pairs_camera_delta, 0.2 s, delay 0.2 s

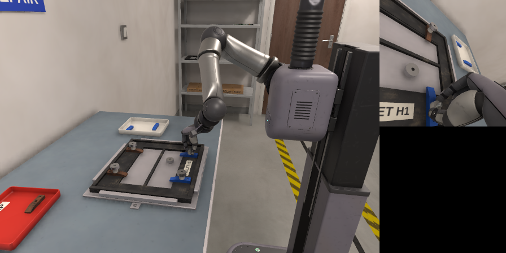R 0 84 888, 0 91 41, -66 -31 69, 5, tips 13 26 104, 13 51 105, 5 37 57, -8 35 50. Base. Camera 458, 0 -92 -40

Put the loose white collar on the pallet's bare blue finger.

position x=+0 y=-2 z=+0 grip=+5 thumb thumb_x=+0 thumb_y=-4 thumb_z=+0 index index_x=+0 index_y=+3 index_z=+1 middle middle_x=+0 middle_y=+0 middle_z=+0 ring ring_x=+0 ring_y=+0 ring_z=+0
